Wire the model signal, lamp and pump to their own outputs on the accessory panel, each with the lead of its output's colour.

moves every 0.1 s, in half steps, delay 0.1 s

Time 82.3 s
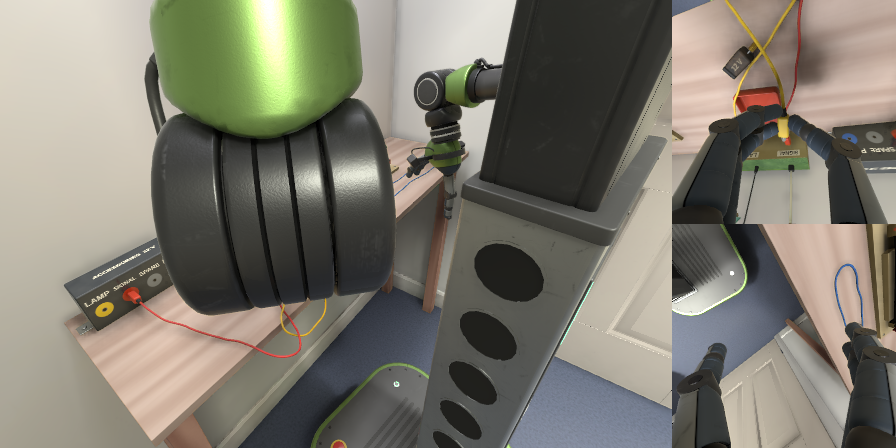C533 R553597424493594532461468586126t500425646i512574647m488574647e603512359 L454592374485595526417503444006t500512645i512490646m488488647e492523287

L379514415485470508500
L379516414484474506500
L378518413485480499500
L379522409484488492500
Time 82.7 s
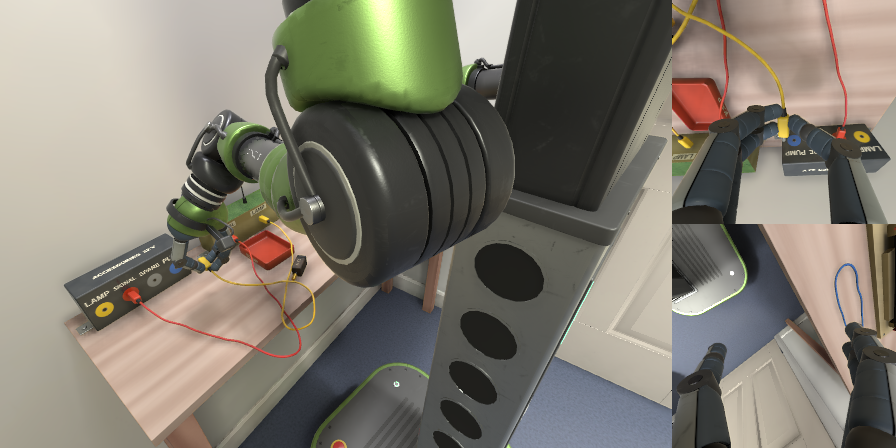C533 R553597424493594532461468586126t500425646i512574647m488574647e603512359 L435595360479596516427495432006t500512645i512490646m488488647e507524293

L380524407483494485500
L386528410483496481500
L391530417484498479500
L407534435485496480500
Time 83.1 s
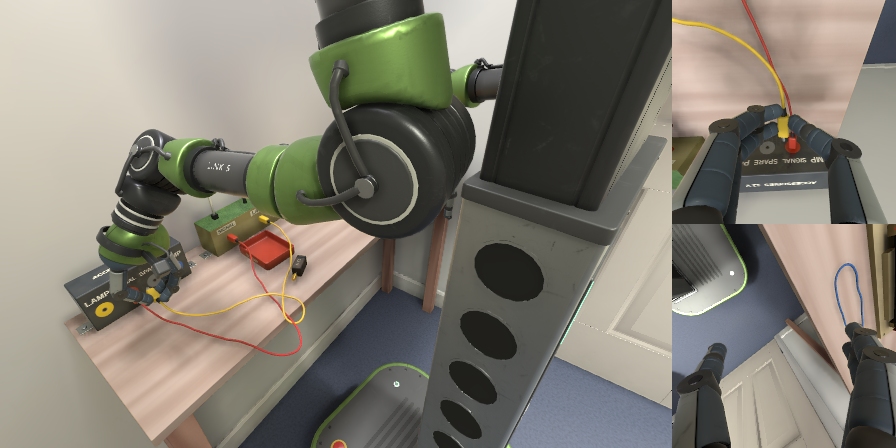C533 R553597424493594532461468586126t500425646i512574647m488574647e603512359 L417599346487599507430496429006t500512645i512490646m488488647e511528311

L425538458489496481500
L450534480492496485500
L469528494494496488500
L486516502
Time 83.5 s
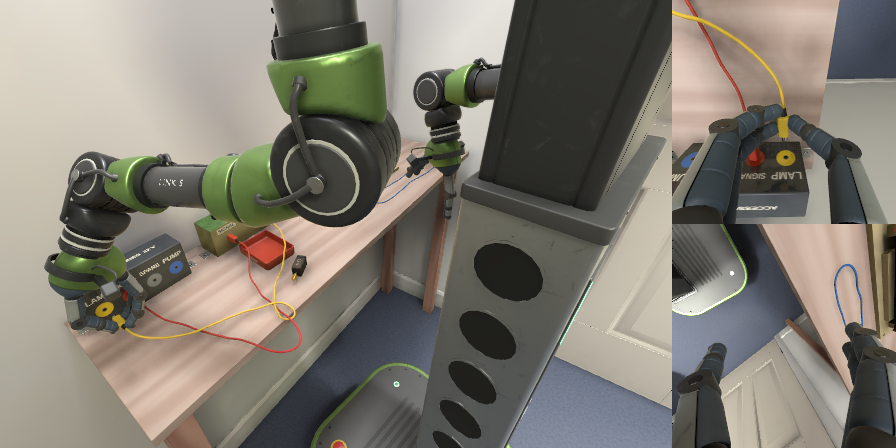C533 R553597424493594532461468586126t500425646i512574647m488574647e603512359 L406605339497600501431499428006t500512645i512490646m488488647e500531322

hold
hold
hold
hold
L500500500
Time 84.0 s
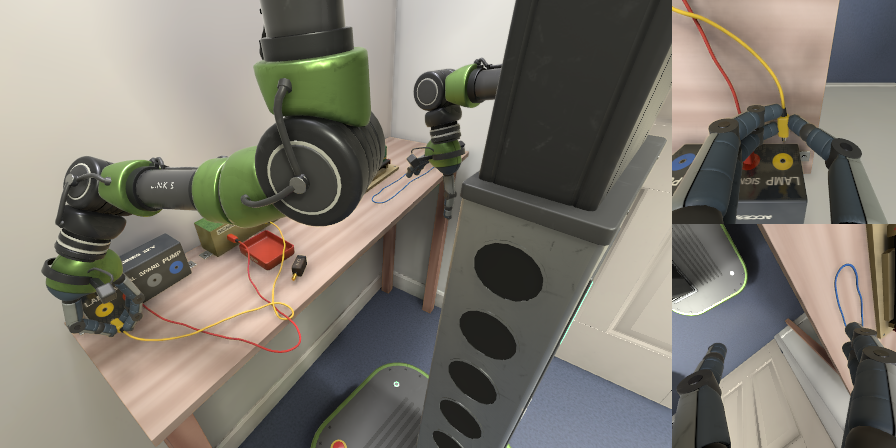C533 R553597424493594532461468586126t500425646i512574647m488574647e603512359 L405606339499600500431499427006t500512645i512490646m488488647e496532323

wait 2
L496500505502500501500
L489500510
L478500518504502502500
L471498524
L470498526
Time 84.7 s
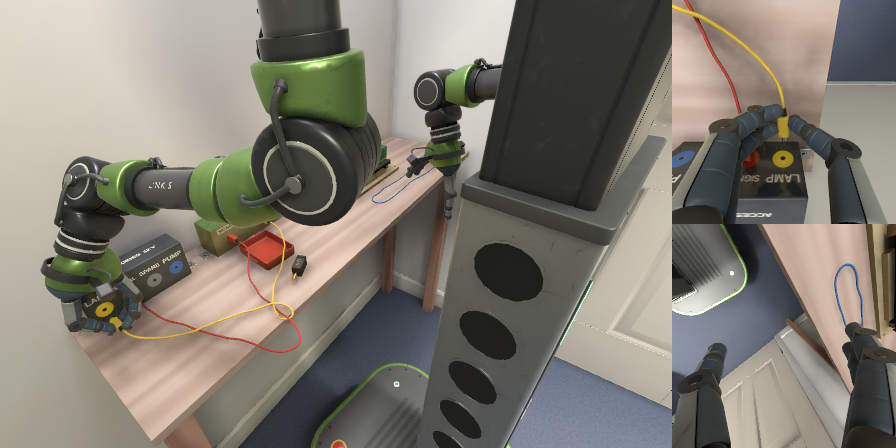C533 R553597424493594532461468586126t500425646i512574647m488574647e603512359 L403606341499600501431500427006t500512645i512490646m488488647e495532324

L474498523502502501500
L478498518
L481500516
L481500516
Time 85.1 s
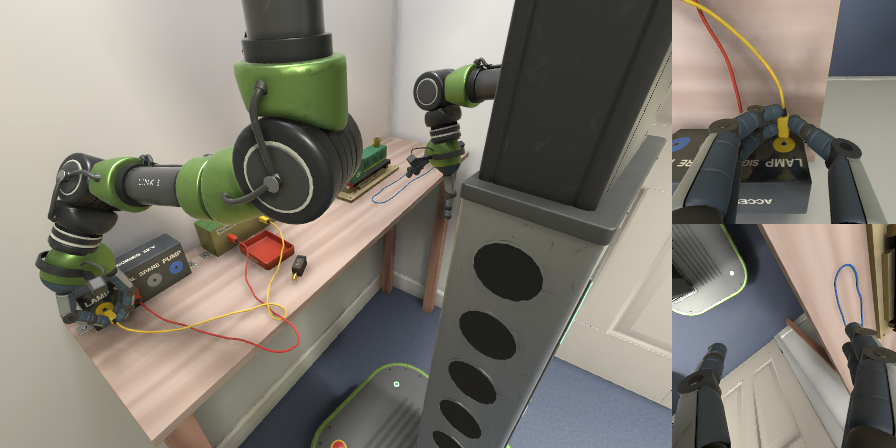C533 R553597424493594532461468586126t500425646i512574647m488574647e603512359 L399606344498600502431500428006t500512645i512490646m488488647e490532325

L480498515
L479498516
L480500515
hold
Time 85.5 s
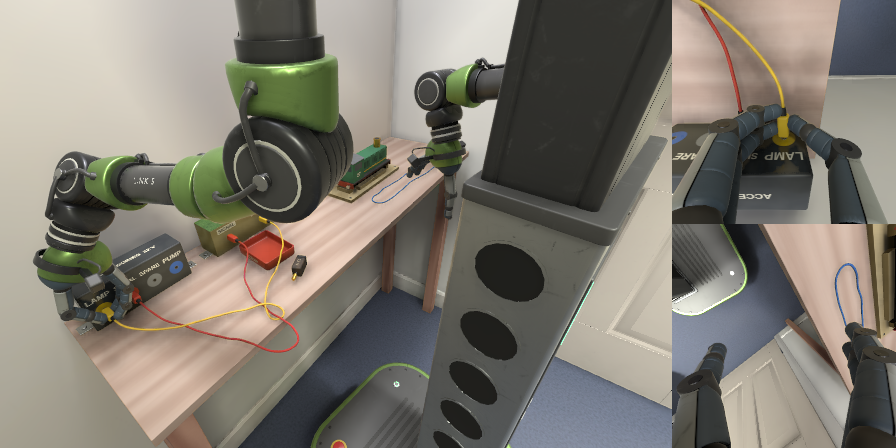C533 R553597424493594532461468586126t500425646i512574647m488574647e603512359 L397606346498600502430500428006t500512645i512489646m488488647e487532326

hold
hold
hold
hold
